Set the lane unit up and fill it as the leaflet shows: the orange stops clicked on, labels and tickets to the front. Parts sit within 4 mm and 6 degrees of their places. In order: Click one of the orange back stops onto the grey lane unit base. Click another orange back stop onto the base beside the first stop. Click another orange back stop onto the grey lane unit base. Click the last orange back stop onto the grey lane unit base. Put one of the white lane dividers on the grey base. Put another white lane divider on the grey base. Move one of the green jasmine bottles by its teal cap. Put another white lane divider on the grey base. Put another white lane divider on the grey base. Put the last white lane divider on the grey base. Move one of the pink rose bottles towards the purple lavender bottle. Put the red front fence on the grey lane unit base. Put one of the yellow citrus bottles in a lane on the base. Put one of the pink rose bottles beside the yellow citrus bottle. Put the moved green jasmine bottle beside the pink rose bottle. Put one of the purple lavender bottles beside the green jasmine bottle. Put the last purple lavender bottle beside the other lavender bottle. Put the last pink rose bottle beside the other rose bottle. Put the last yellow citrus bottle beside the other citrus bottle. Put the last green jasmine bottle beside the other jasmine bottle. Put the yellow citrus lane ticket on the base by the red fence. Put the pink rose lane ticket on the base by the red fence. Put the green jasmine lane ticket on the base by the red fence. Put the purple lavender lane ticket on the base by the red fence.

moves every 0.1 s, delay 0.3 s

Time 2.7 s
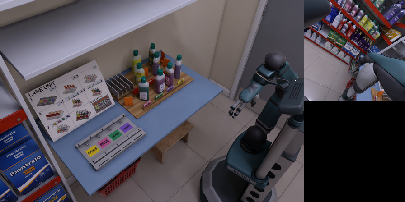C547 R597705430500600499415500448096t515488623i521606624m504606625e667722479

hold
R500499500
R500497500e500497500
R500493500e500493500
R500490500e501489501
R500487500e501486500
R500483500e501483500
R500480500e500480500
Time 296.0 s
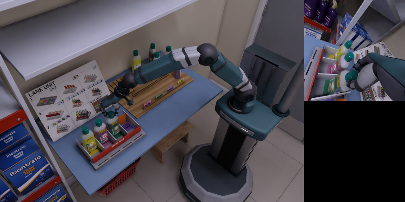C547 R445746459501600500401501489025t515526624i521565625m505565625e556664474

R501500501
R501500502t502517496m500494498
R500500502
R500501501
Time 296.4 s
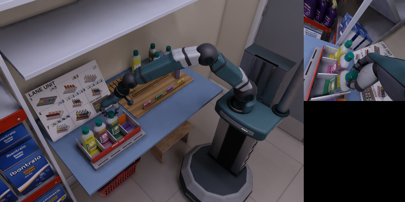C547 R445747459501600501401501489025t515526624i521565625m505565625e556664474

hold
hold
hold
hold
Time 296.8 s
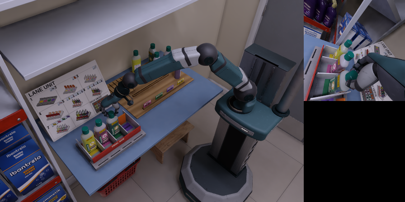C547 R445747459501600501401501489025t516525625i521565625m504565625e556664474

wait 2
R500501501t501509498i499494499m500497499
Rt499500500i500499500m500499500
Rt500498500i500502500m500502500
Rt500496500i500504500m500504500
Rt500491500i500511500m500512500
Rt500490500i500512500m500513500
Rt500494500i500507500m500509500
Rt500499500m500503500
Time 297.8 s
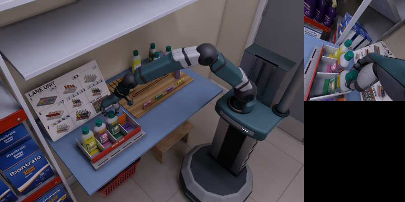C547 R445748460500600501401501489029t516523625i521568626m504567625e556664474

hold
hold
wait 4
R500493500
R501480500
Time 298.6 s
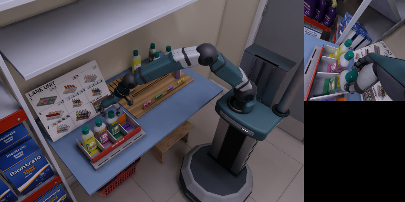C547 R445748460501600501401501489047t515516625i521578626m504578626e556664474

R505472512502499500500
R513474532505498500500
R518481549508497499500
R520489558509497497500
R518497560509497495500
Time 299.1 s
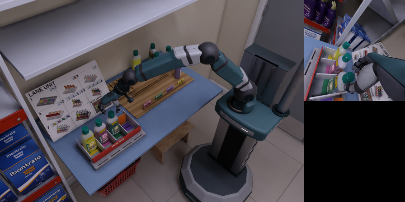C547 R446741461501600502401501489047t515516625i521578626m504578626e558662475

R516504562508497493500
R514510563508498491500
R511515563507498489500
R510520562505497488500
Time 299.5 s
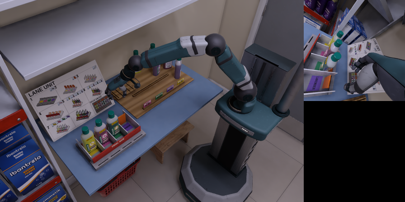C547 R454736483503599513401505485047t515516625i521578626m504578626e565656482

R510522562504497487500
R511521562503496487500
R514520562502496486500
R517517561501495486500
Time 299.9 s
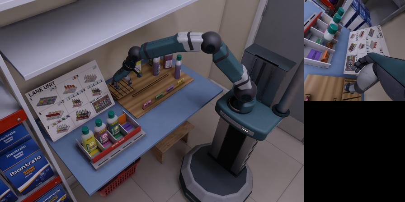C547 R459742509517596523404521483047t515516625i521578626m504578626e561660490

R520514561500495487500
R524508560500494488500
R529501558499493489500
R533494555499493491500
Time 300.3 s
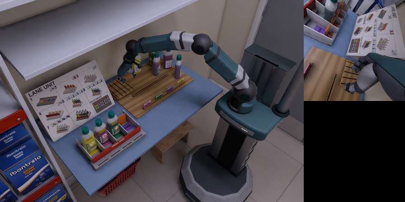C547 R466750533534590527411540478047t515516625i521578626m504578626e554670501

R536489553498493492500
R537485550498493493500
R539482548498493494500
R539481545498494495500
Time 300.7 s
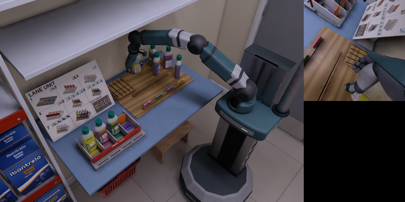C547 R477751557545584530421553470047t515516625i521578626m504578626e553677513

R539480542497494496500
R533483534498495496500
R524489524498497498500
R514495513499498499500
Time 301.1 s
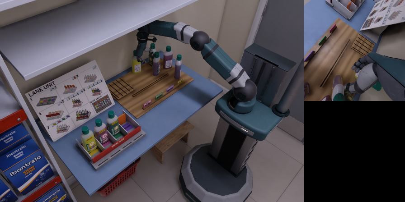C547 R493744577549581533429559461047t515516625i521578626m504578626e558678523

R506498505
hold
hold
hold
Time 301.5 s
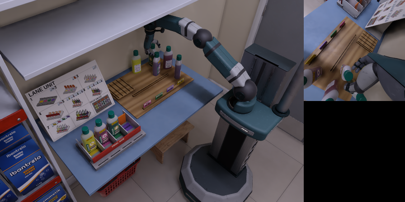C547 R504739588550580533433560456047t515516625i521578626m504578626e562679528

hold
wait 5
R500509500t500507500i500494500m500495500
R500518500
R500523499i500494500m500495500
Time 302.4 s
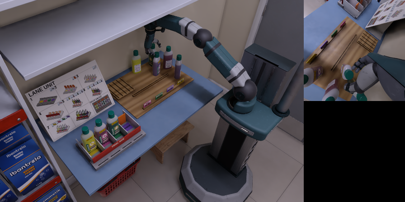C547 R504738589550580533434560456047t515516625i521578626m504578626e562679528

R500520499t500505500i500494500m500494500
R500512500t500505500i500494500m500495500
R500505500t500501500i500494500m500494500
Rt500502499i500499500m500494500
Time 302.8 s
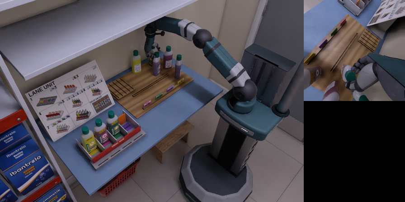C547 R504746588550580533434560456035t516522625i521571626m504573626e562679528

Rm500494500
Rm500494499
Ri500498499m500499499
Rt500509499i500495499m500499499
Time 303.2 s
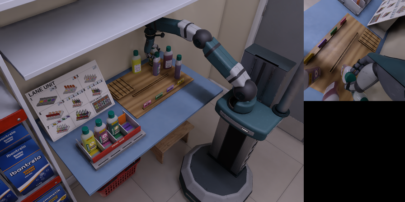C547 R504747588550580533434560456033t515518625i521567626m504566626e562680528

R500502501500502500500t501511499i500494499
R499502503500514500500m500498499
R499502505500527500500
R498502506500535500500m500497499
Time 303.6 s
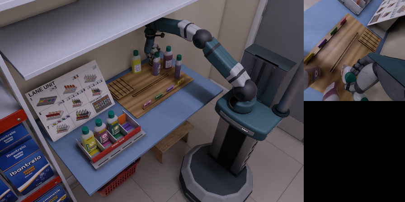C547 R504747588550580533434560456033t515517625i521565625m504565625e562680528

R499502506500539500500i499497499
R499502506500541500500
R500502506500541500500
R501502506500541500500
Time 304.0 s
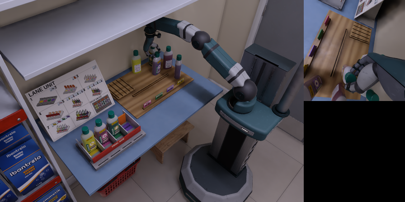C547 R504747589559580512422560483032t514518625i522564625m504565625e561684531

R501503506500540500500
R501502506501537501500t505510499
R501502505501532501500
R500502503501520500500i500499500
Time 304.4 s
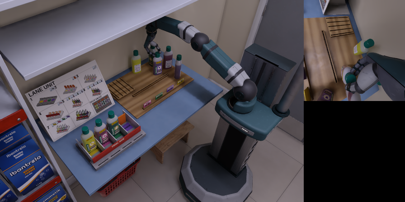C547 R504747590557579478426561528032t513518625i521564625m504565626e561688534

R499503501500509500500
Rt502511498
hold
Rt502508499
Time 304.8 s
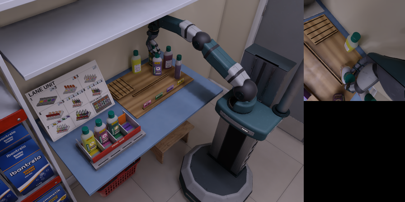C547 R504747591545580459441560553030t515517625i521563625m504562625e563688536

Rt501502500i500499500
Rt500499500i500501500m500501500
Rt500497500i500504500m500504500
Rt500496500i500506500m500506500
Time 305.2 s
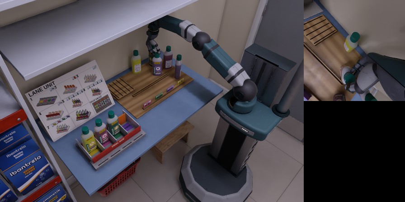C547 R504747591544580459442561554030t515517624i521563625m504562625e563688536

Rt501492499i500515500m500516500
Ri500514500
R500500500t501497500m500511501
Rt500504500i500504500
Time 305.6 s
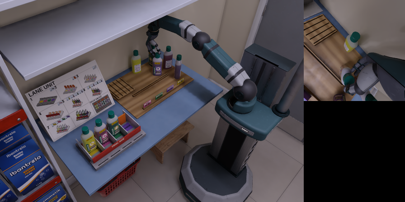C547 R504747591544580459442561554041t514511625i521567625m504567625e563688536

Rt500506500
Rt500506500
hold
R500498500
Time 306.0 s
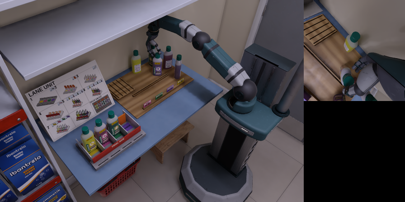C547 R504748591544580459442560554056t515509624i521580625m504580626e563688535

R497491497501499501500
R492486492503499503500
R478495478507499507500
R467508465510499512500
R462513455514500518500
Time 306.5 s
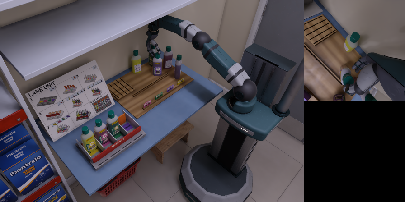C547 R504746591544580459441560554052t515513624i521580625m504580626e563687535

R468507453515502524500
R494486462516508528500
R520465479514515530500
R539458502509521528500
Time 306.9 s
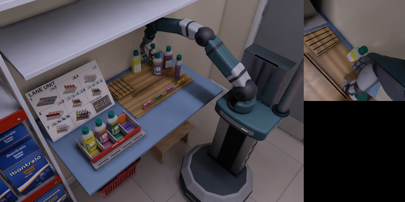C547 R491748579531591471432542560052t515513624i521580625m504580626e565672523

R544465522503526523500
R538483538496529518500
R531499545491530515500
R521511537492522510500
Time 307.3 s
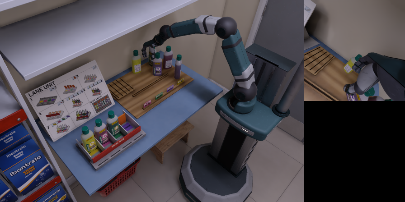C547 R495737570489599489437502577052t515513624i521580625m504580626e584650506

R512516524495513506500
R505512511
R502505504
hold
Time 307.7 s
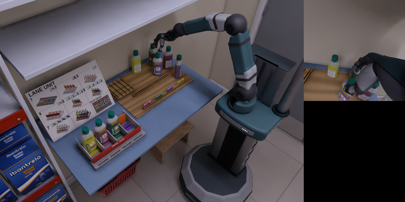C547 R506734585463592490471499596052t515513624i521580625m504580626e591647507

hold
hold
hold
hold
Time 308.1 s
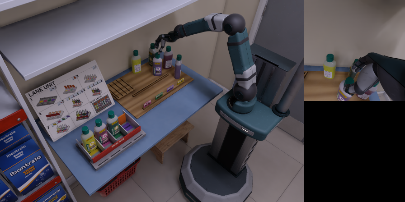C547 R507737588461592490475500597052t515513624i521580625m504580626e590648509

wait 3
R500510499t500505500i500495500m500494499
R500519499
R500524499i500495500m500495500
R500521500t500504500i500496500m500495500
R501513500t500504500i500496500m500496500
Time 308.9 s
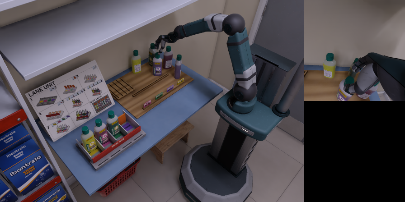C547 R507740588461592490475500597047t515515624i521578625m504577625e590648509

Ri500496500m500495500
Rt500504500i500496500m500495500
R500500500t500504500i500496500m500495500
Rt500504500i500496500m500495500
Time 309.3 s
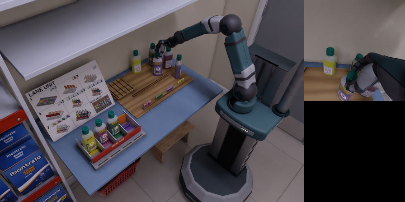C547 R507747588461592490475500597037t515520624i521572625m504572625e587651512

Rt500504500i500496500m500495500
Rt500499500i500496500m500495500
Ri500496500m500501500
Rt500502500i501500500m500499500
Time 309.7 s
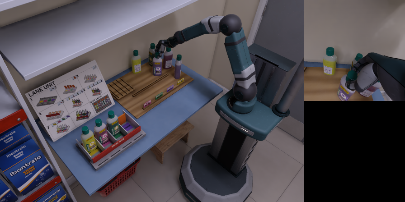C547 R507747588461592490475500597028t516523624i521567625m504566625e587651512

Rt500511498i500498499m500498499
Rt501517496i500494498m500495498
R500498500t501514497
R500489500i499493498m500494498
R499480497
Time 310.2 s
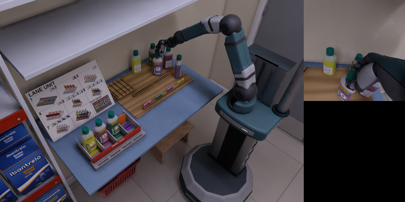C547 R507747588461592490475500597026t515524624i521566625m504565626e587651512

R496477485500498500500t501513497i499492498
R492479471500495500500t501515496i500491497m501493497
R487483457500492500500t501517495i500490497
R484485448500491500500
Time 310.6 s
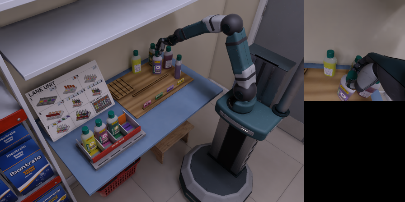C547 R507742587461592490475500597025t515525624i521566625m504565625e589649511

R483487444499490500500t501517496
R482487443499489500500
R482488442500488500500
R482488442500488500500
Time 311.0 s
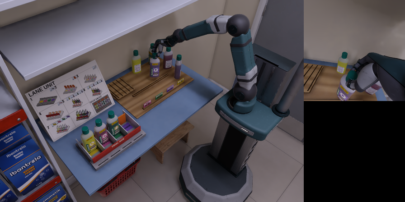C547 R502736569462592486464500593025t515525624i521565625m504565625e592645502

R481489441499488500500
R480489442499488500500
R481490444499488500500
R483490448499489500500
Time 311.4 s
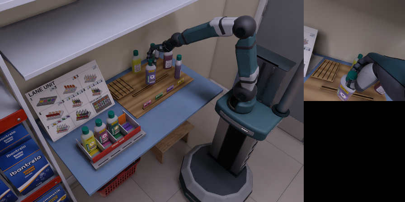C547 R495731546465592480449499586025t515525624i521565625m504565625e596642493

R485490454499490500500
R488491463500492500500
R492494477
hold
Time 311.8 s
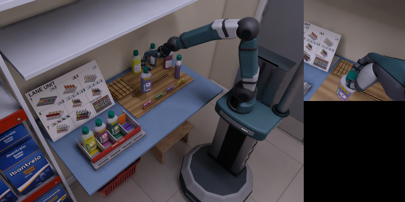C547 R489727525469592475436500577025t515525624i521565625m504565625e599641488

hold
R500500499500500500500
hold
hold
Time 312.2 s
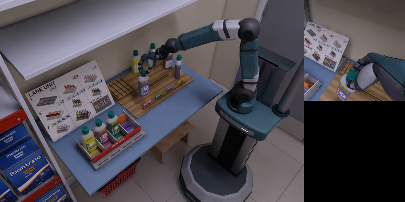C547 R486725517471592473432500573025t515525624i521565625m504565625e599641486

hold
hold
Rt502517496
hold
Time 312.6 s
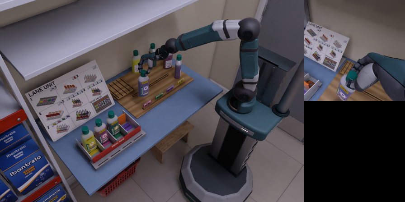C547 R486726517471592473432500573025t515525624i521565625m504565625e599641486

hold
hold
hold
hold
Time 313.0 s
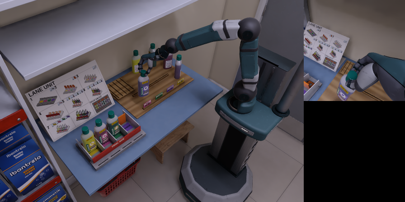C547 R486726517471592473432500573025t516525624i521565625m504565625e599641486

hold
B501500500
B508500500
B523500500
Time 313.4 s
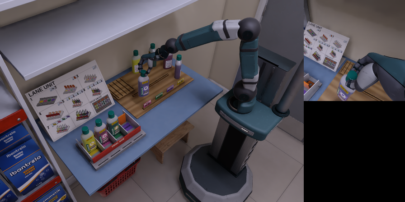C547 R486726517471592473432500573025t516525624i521565625m504565625e599641486

B539500500
B549500501
B549500501
B540500501
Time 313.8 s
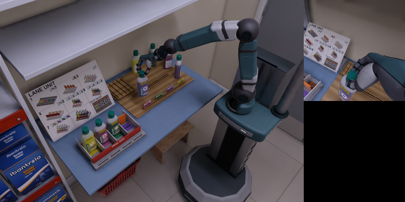C547 R482725514470592472432500573025t516525624i521565625m504564625e596641484

B524500500
hold
hold
hold
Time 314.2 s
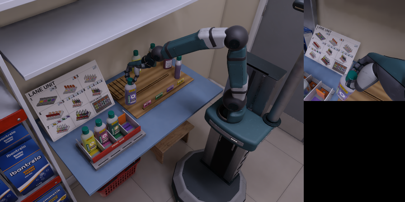C547 R468726500471592473432500573025t516525624i521565625m504564625e582641471

hold
hold
hold
hold
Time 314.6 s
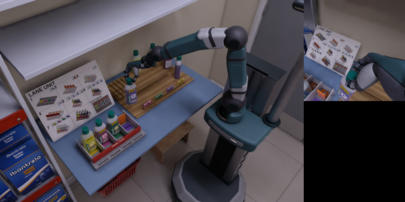C547 R468726500471592473432500573025t516525624i521565625m504564625e581641469

hold
hold
R500492493500498500500
R499485485500496500500
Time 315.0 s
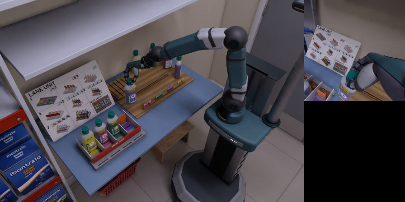C547 R468726500471592473432500573025t516525624i521565625m504564625e581641469

R497484470501493499500
R494489458501490499500
R489498454500489499500
R486505457500490500500
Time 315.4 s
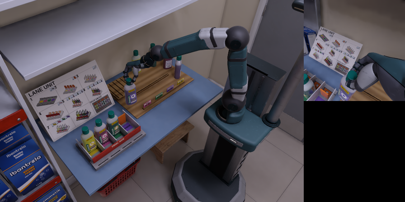C547 R468722496472592472429500571025t516525624i521565625m504564625e582641469

R486510463500492500500
R489511471500494500500
R493511480500496500500
R496509489500498500500
